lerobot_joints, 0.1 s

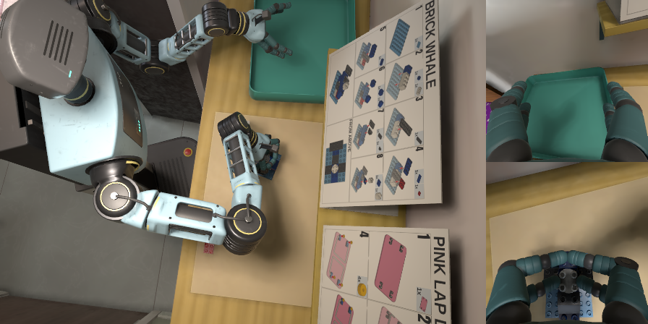R joints 83 34 -112 115 -137 92 40, 460 -170 88, 47 -37 -80, -62 -78 -1, 0, tips 19 -6 108, 19 7 108, -19 20 106, -19 -17 107. L joints 17 3 -14 124 -5 -79 82, 576 155 277, 88 -7 -47, -22 -93 -28, 112, tips 19 66 131, 19 -66 131, -19 -66 131, -19 66 131. Torso joints 731. Base. Camera 308 -390 1147, 5 22 -97, 96 -27 -1
{"right_j1.pos": 83.3, "right_j2.pos": 33.8, "right_j3.pos": -112.3, "right_j4.pos": 115.4, "right_j5.pos": -136.8, "right_j6.pos": 91.7, "right_j7.pos": 39.7, "right_grip.pos": 0, "right_thumb_x.pos": 18.6, "right_thumb_y.pos": -6.4, "right_thumb_z.pos": 108.1, "right_index_x.pos": 18.6, "right_index_y.pos": 7.1, "right_index_z.pos": 108.0, "right_middle_x.pos": -18.6, "right_middle_y.pos": 19.8, "right_middle_z.pos": 106.4, "right_ring_x.pos": -18.6, "right_ring_y.pos": -16.7, "right_ring_z.pos": 106.6, "left_j1.pos": 17.1, "left_j2.pos": 2.7, "left_j3.pos": -14.2, "left_j4.pos": 124.5, "left_j5.pos": -4.5, "left_j6.pos": -79.3, "left_j7.pos": 82.2, "left_grip.pos": 100, "left_thumb_x.pos": 18.6, "left_thumb_y.pos": 66.1, "left_thumb_z.pos": 131.0, "left_index_x.pos": 18.6, "left_index_y.pos": -66.1, "left_index_z.pos": 131.0, "left_middle_x.pos": -18.6, "left_middle_y.pos": -66.1, "left_middle_z.pos": 131.0, "left_ring_x.pos": -18.6, "left_ring_y.pos": 66.1, "left_ring_z.pos": 131.0, "t1.pos": 731.1, "forward.pos": 0.0, "left.pos": 0.0, "turn_left.pos": 0.0}

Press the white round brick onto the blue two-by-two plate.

{"right_j1.pos": 83.1, "right_j2.pos": 33.4, "right_j3.pos": -113.0, "right_j4.pos": 115.5, "right_j5.pos": -137.6, "right_j6.pos": 92.3, "right_j7.pos": 40.4, "right_grip.pos": 0, "right_thumb_x.pos": 18.6, "right_thumb_y.pos": -5.8, "right_thumb_z.pos": 107.6, "right_index_x.pos": 18.6, "right_index_y.pos": 5.9, "right_index_z.pos": 107.0, "right_middle_x.pos": -18.6, "right_middle_y.pos": 16.2, "right_middle_z.pos": 107.6, "right_ring_x.pos": -18.6, "right_ring_y.pos": -13.9, "right_ring_z.pos": 107.5, "left_j1.pos": 17.4, "left_j2.pos": 2.6, "left_j3.pos": -14.2, "left_j4.pos": 124.3, "left_j5.pos": -4.5, "left_j6.pos": -79.5, "left_j7.pos": 82.2, "left_grip.pos": 100, "left_thumb_x.pos": 18.6, "left_thumb_y.pos": 66.1, "left_thumb_z.pos": 131.0, "left_index_x.pos": 18.6, "left_index_y.pos": -66.2, "left_index_z.pos": 131.0, "left_middle_x.pos": -18.6, "left_middle_y.pos": -66.2, "left_middle_z.pos": 131.0, "left_ring_x.pos": -18.6, "left_ring_y.pos": 66.2, "left_ring_z.pos": 131.0, "t1.pos": 730.1, "forward.pos": 0.1, "left.pos": -0.1, "turn_left.pos": 0.0}
